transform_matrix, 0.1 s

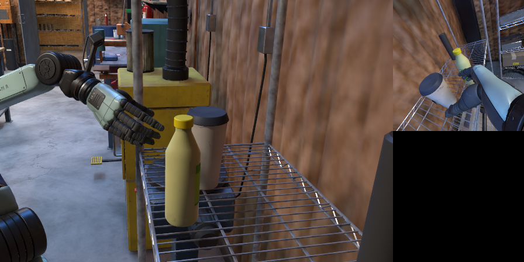R 336 -10 153, 87 4 -50, 5 -100 0, 95, tips 15 -8 124, 21 102 126, 4 102 125, -13 102 122, -28 100 105. Camera 265 -751 404, 21 92 -34, 98 -21 3
matrix: 0.498 0.051 0.866 0.336 0.028 -0.999 0.043 -0.010 0.867 0.003 -0.498 0.153; gripper: 0.095; thumb: 0.015 -0.008 0.124; index: 0.021 0.102 0.126; middle: 0.004 0.102 0.125; ring: -0.013 0.102 0.122; little: -0.028 0.100 0.105

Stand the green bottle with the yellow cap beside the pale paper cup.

matrix: 0.564 0.060 0.824 0.309 0.038 -0.998 0.047 -0.024 0.825 0.004 -0.565 0.169; thumb: 0.016 -0.009 0.124; index: 0.021 0.101 0.126; little: -0.028 0.102 0.104
